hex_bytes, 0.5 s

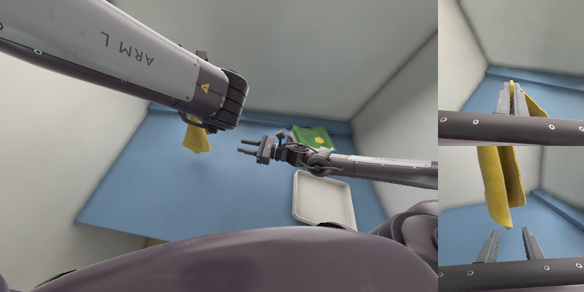R 97 491 365, -89 23 39, 40 0 92, 36. L -90 279 423, -31 43 85, 94 30 19, 3. Base. Camera 689, 0 80 59, 100 0 0

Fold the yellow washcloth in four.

8F99F7A709F481F790AB7800800805800800800F65800800800
